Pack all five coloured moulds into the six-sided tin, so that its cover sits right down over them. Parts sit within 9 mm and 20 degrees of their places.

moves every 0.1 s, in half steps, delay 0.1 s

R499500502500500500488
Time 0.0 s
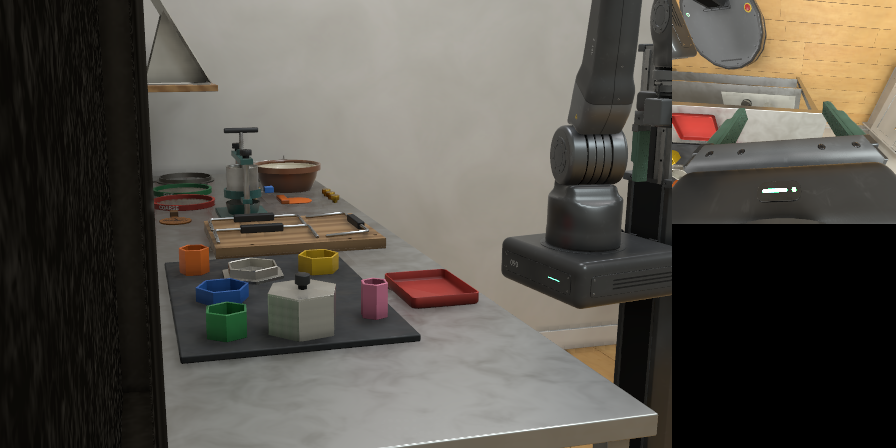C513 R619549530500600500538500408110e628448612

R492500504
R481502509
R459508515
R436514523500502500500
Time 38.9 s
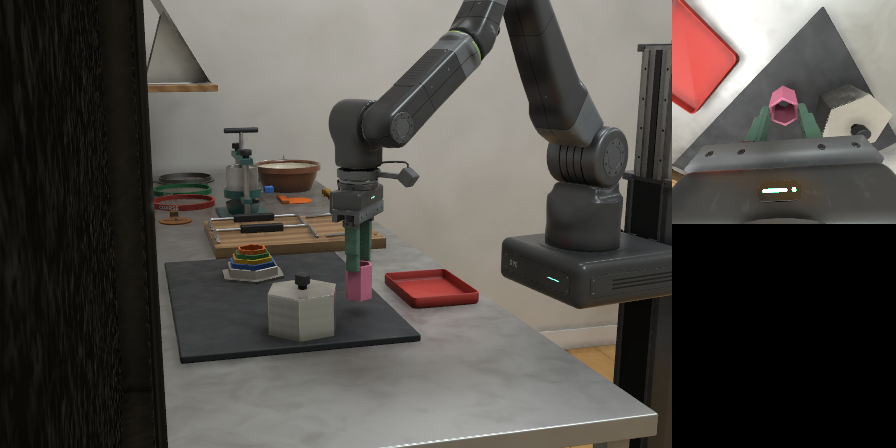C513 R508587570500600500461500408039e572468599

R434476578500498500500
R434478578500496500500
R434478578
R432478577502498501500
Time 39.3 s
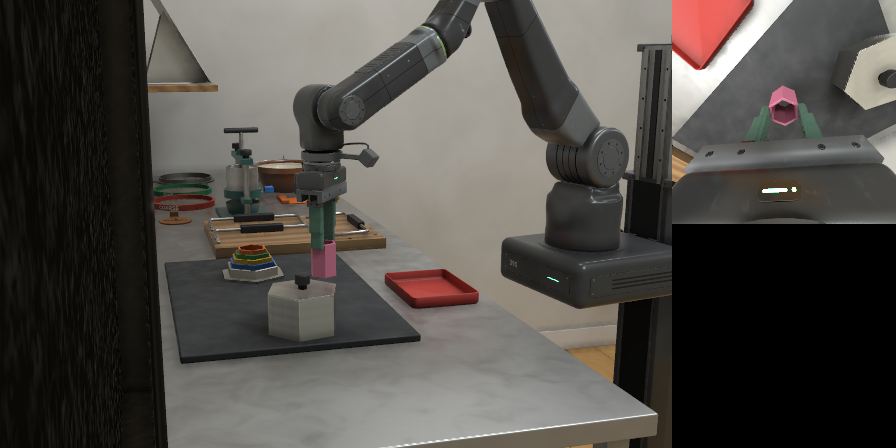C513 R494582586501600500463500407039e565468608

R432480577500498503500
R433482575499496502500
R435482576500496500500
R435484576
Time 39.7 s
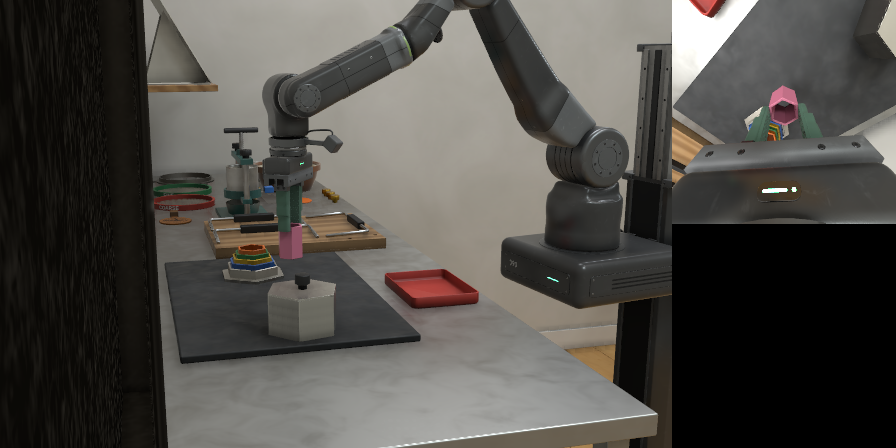C513 R479578602500600500465500406039e557471616

R437488573502498501500
R444494563
R456500550500496500500
R474506533
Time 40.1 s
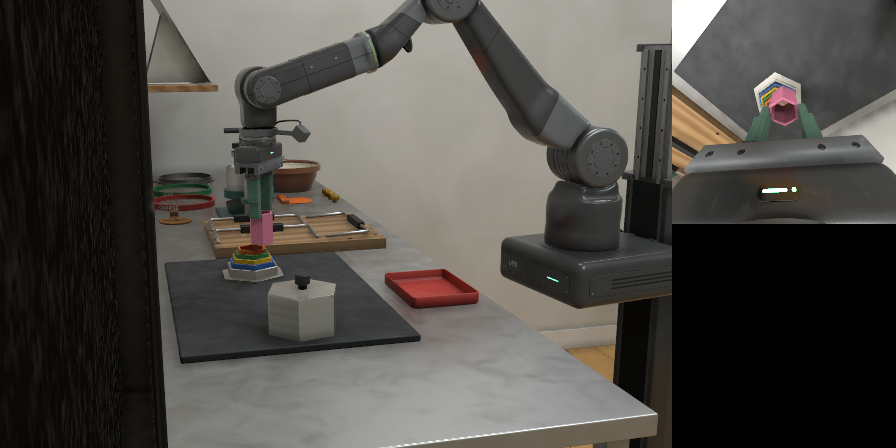C513 R465576618500600500466500406039e549477622

R487508518
R496506505
hold
hold
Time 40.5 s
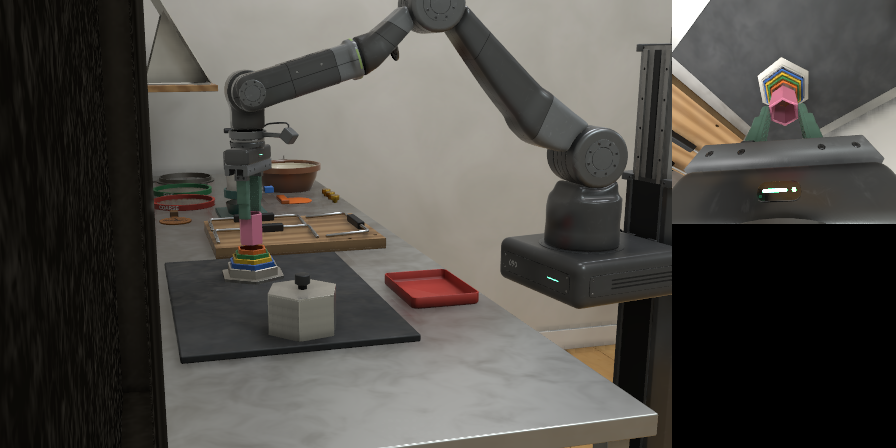C513 R461578623501600500468500405039e545481624

hold
hold
hold
R504498498
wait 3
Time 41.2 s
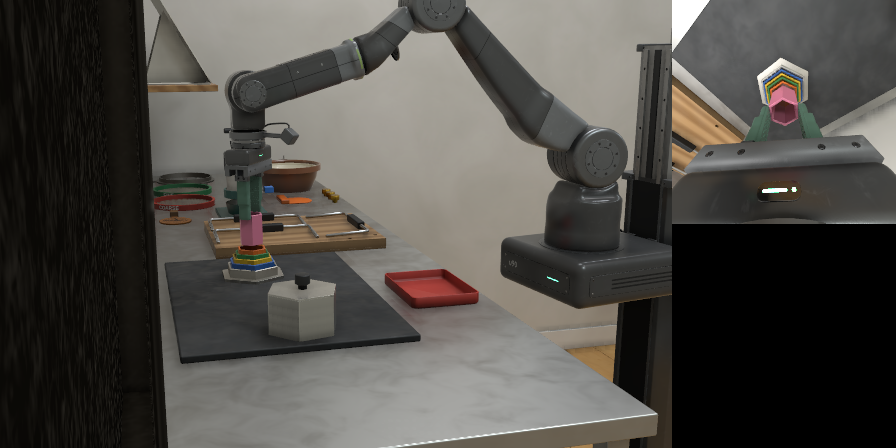C513 R461578622501600500468500405039e545481624

R502504501
R502514501
R503526500
R501534498
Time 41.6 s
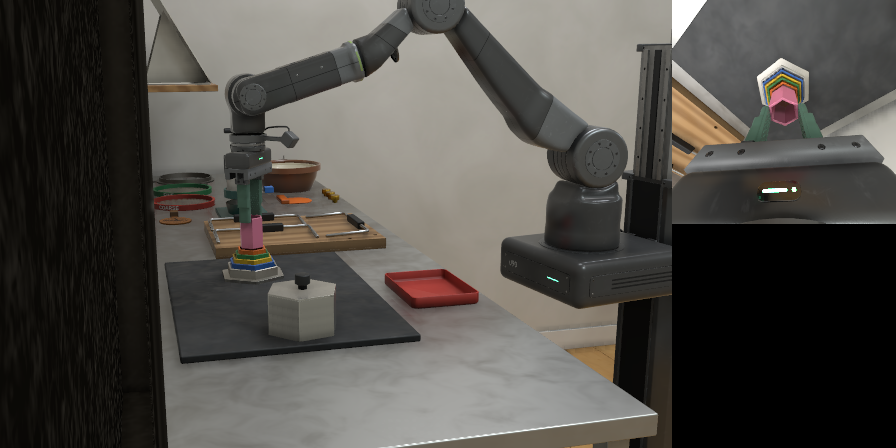C513 R461580622501600500468500405039e545481624

R501542498
R502546501
R502536501499502502500
R503524500
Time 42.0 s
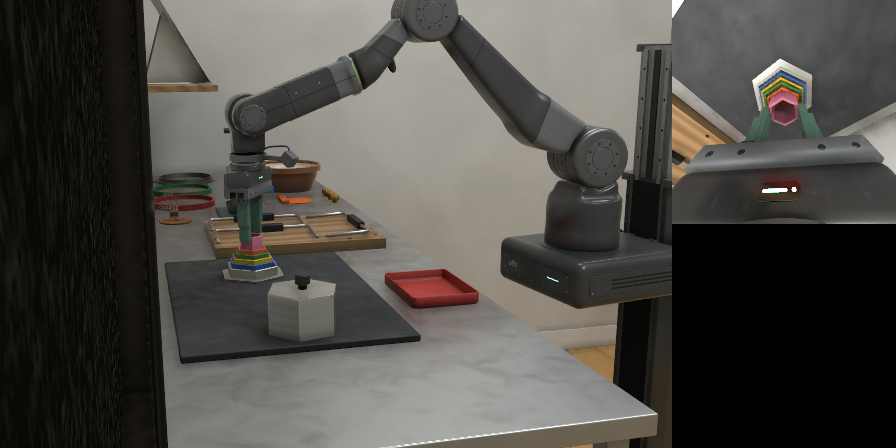C513 R461589622501600500468500405039e542485624

R503514500
R503508500
hold
hold
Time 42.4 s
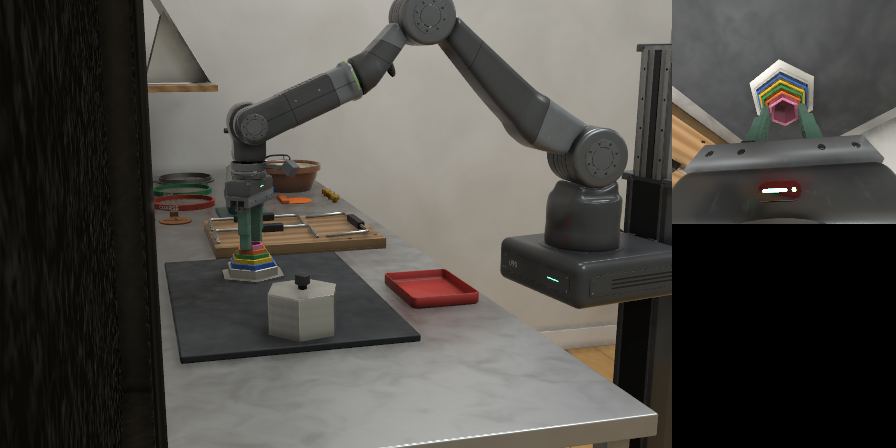C513 R461592622500600499467499406039e541486623

R502500501501500498510
R502500501501500498509
hold
hold
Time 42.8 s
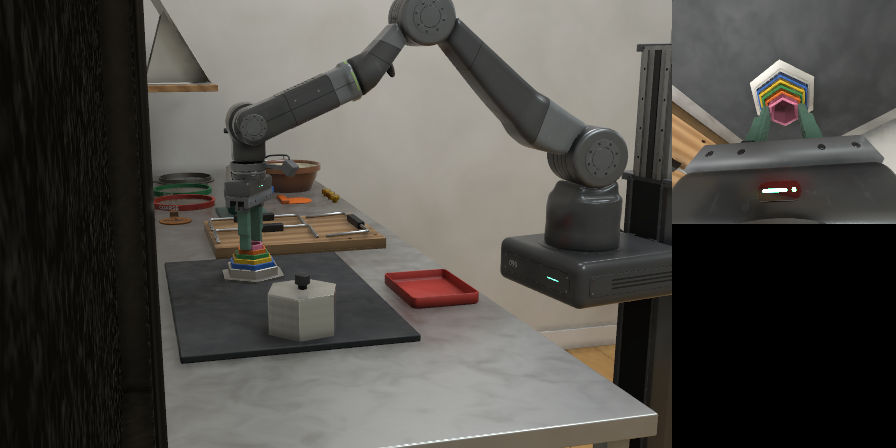C513 R461592622501600500467500406048e541486623

hold
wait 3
R501492498
R501482498
R507474487
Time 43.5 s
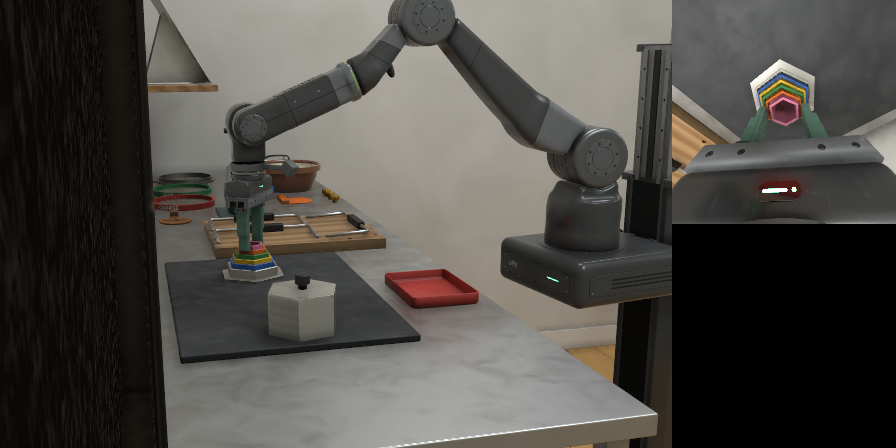C513 R461592622501600500467500406048e541486623

R513470468
R523472445
R529476422500498500500
R534480409
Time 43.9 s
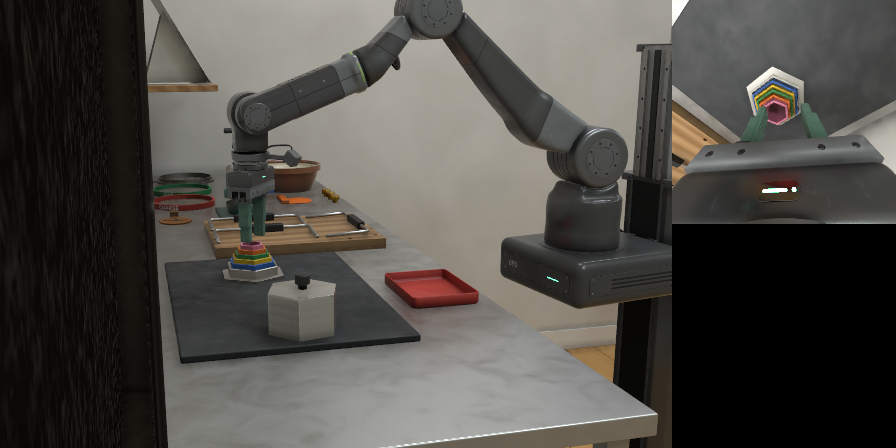C513 R463587616501600500467500406048e544483620

R536484403500498500500
R536486403
R536486403499498502500
R538488404
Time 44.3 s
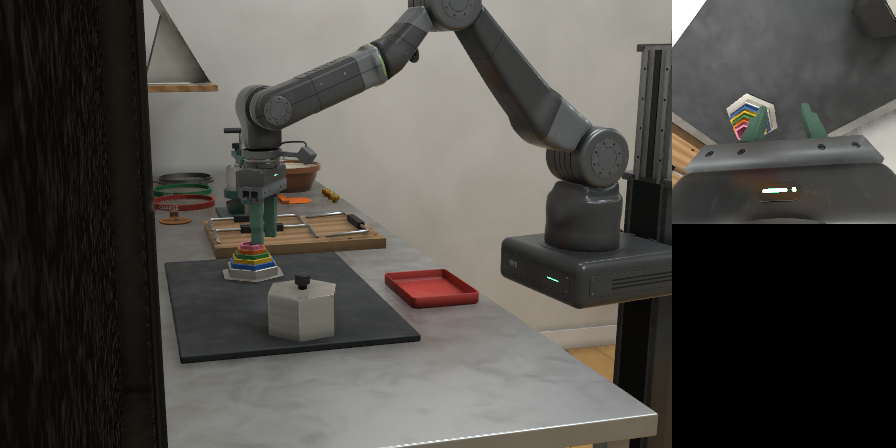C513 R470583596500600500468500405048e550480611

R538490404500498500500
R536492403
R536492403
R536492403498498499500
